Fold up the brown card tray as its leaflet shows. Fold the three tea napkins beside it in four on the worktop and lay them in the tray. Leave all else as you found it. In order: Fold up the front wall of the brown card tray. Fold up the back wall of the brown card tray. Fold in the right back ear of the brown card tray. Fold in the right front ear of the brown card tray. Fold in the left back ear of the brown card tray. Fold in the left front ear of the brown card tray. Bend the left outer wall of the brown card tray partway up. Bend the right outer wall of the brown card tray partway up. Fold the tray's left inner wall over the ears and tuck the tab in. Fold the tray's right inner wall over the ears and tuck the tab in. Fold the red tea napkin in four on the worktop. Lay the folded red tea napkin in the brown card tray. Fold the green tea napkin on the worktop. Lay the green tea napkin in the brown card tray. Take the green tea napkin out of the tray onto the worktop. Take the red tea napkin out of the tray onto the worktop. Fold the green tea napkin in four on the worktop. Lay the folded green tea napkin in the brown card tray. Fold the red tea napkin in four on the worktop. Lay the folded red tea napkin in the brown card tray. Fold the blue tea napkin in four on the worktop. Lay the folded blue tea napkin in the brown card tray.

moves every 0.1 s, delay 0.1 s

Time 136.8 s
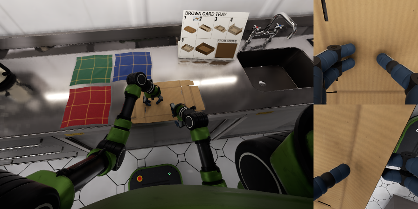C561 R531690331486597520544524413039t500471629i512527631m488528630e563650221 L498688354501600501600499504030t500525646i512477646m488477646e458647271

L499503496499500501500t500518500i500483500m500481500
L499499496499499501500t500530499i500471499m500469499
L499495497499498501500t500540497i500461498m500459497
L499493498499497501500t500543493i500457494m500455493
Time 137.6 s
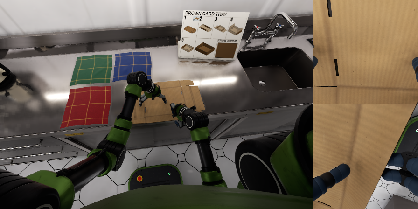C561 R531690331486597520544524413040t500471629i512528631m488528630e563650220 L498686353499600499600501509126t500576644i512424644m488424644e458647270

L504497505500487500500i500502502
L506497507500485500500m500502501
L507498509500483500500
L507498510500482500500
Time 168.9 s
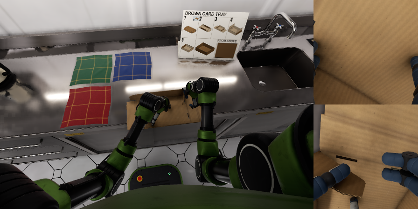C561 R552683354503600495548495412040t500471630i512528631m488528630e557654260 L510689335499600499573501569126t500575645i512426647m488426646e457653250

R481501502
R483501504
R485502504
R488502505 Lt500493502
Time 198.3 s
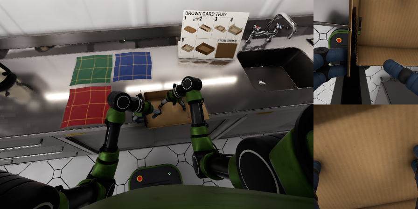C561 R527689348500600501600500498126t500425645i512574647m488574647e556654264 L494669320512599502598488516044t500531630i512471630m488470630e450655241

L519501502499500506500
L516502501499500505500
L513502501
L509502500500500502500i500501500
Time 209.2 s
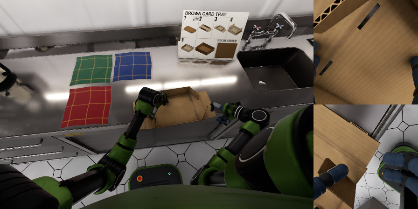C561 R582685336474593527564538433044t500469630i512530631m488529630e547656250 L502690347499600500569500572126t500575646i512426646m488426646e452653259

R499500499
hold
R498500499500499499500
R493500500498495496500
R488500500497490493500 Li500506503
R483500499496486490500
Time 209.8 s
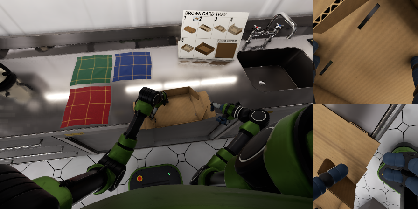C561 R581686336474593527564537433044t500469630i512530631m488529630e546656250 L502690347499600500569500572126t500575646i512426646m488426646e452653259

R481500500496484489500
R478498504496483489500
R477496510496483491500
R474494513496482492500 Li500506502
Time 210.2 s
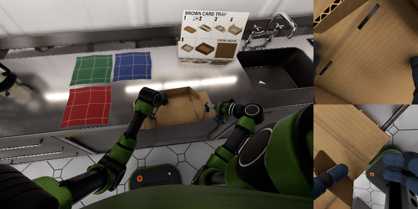C561 R576686336481596519578527443044t500469630i512530631m488529630e547656250 L502690347499600500569500572126t500575646i512426647m488426646e452653259

R472494512496482493500 Lm500505502
R471495508497485494500
R470496502498490496500
R472498497499494498500
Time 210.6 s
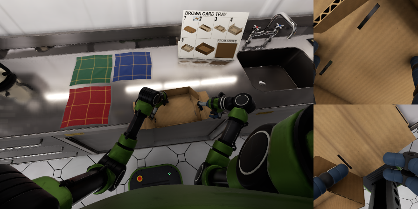C561 R568684340487598512589517458044t500469630i512530631m488529630e550656253 L502690347499600500569500572126t500575646i512426647m488426646e452653259

R474499493
R479501492 Lm500506503
R484501492
R490500494 Lm500506502
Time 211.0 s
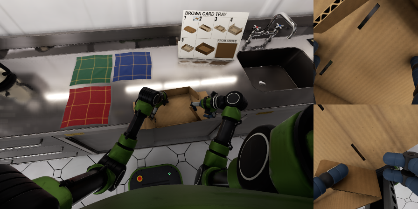C561 R565683336488599510592515463044t500469630i512530631m488529630e555655247 L507688344499600500568500573126t500575646i512426647m488426647e458652255

R496500497 Li500505502
R506499502
R516499507
R528499508501503501500 Lt500496501
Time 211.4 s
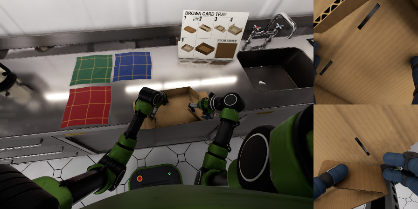C561 R563683335488599510592515463044t500469630i512530631m488529630e555655246 L507688344499600500568500573126t500575646i512426647m488426647e458652255

R535500506501506502500 L499506499
R534501500502510504500 Li500505501
R528503495502512505500
R523504491503513505500 Lt500497501
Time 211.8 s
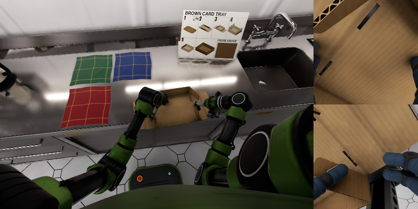C561 R567684340486598512589518458044t500469630i512530631m488529630e550656253 L502690347499600500569500572126t500575645i512426647m488426646e452653259

R519504490503513505500
R517504491504513506500 Li500505502
R515504493504513508500
R514504495504513509500 Lt500497502
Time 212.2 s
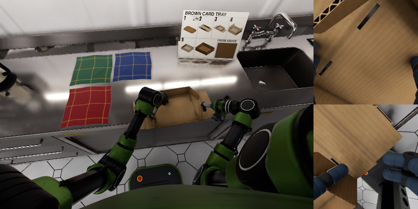C561 R574686337482597517581525447044t500469630i512530631m488529630e548656251 L502690347499600500569500572126t500575645i512426646m488426646e452653259

R513506496504513510500
R512510496506512512500
R510515497509510513500
R506518498510508513500 Lm500507502
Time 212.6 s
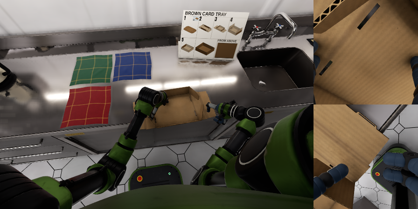C561 R578687336475594525570535438044t500469630i512530631m488529630e546656249 L502690347500600500569500572126t500575646i512426646m488426646e452653259

R503519499510506511500
R499516501 Li500505503m500507503
R496513504
R493508507
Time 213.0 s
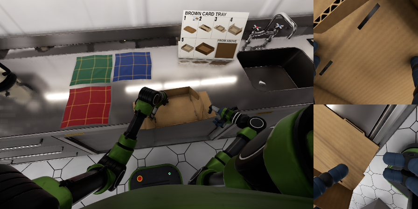C561 R579693336465587536560550437044t500469630i512530631m488529630e544656248 L502690347500600500569500572126t500575646i512426647m488426646e452653259

R491504509 Li500505502
R491502509
R492500508
R494500506 Lt500497501
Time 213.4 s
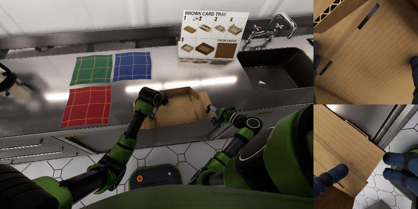C561 R577695339465586537559551438044t500469630i512530631m488529630e544656248 L502690347499600500569500572126t500575646i512426647m488426647e452653260

Li500504501
hold
hold
R499499500 Lm500507502
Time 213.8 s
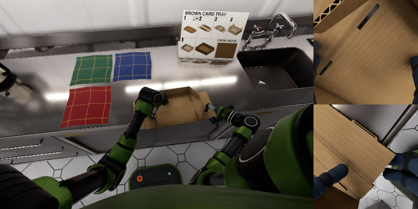C561 R576695340465586537559551438044t500469630i512530631m488529630e545656248 L502690347499600500569500572126t500575645i512426647m488426647e452653260

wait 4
R499498500
R499496500
R500493500
R500490500499499499500
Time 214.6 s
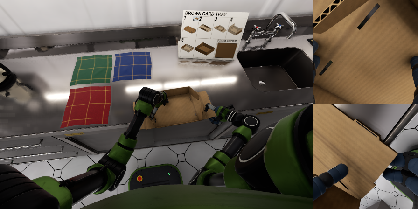C561 R576694341465586537559551438044t500469630i512530631m488529630e545656248 L502690347499600500569500572126t500575645i512426647m488426646e452653259

R500488501498498497500
R499486502498497496500
R498484502497497495500
R496481502497497495500
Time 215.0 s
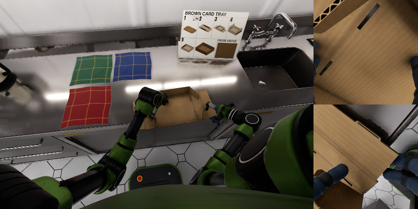C561 R576691341467587535562548438044t500469630i512530631m488529630e545656248 L502690347499600500569500572126t500575645i512426647m488426646e452653259

R494479501497496494500
R492478500497496493500i500499499
R490477499496495492500
R488477499496496492500i500498499
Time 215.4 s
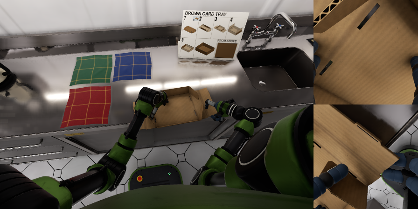C561 R574685341471591531567542439045t500469630i512532631m488530630e546656249 L502690347499600501569500573126t500575645i512426647m488426646e452653259

R485478498496495492500i500497499
R483479498496495492500i500497499
R481481497496495492500i500497499 Lm500506503
R480482496496495493500 Li500503501
